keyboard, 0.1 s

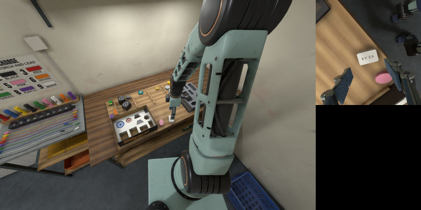R 97 607 421, 0 100 0, 3 0 -100, 72. Base. Camera 724, 0 78 63, 100 0 0

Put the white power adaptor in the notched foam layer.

> f12
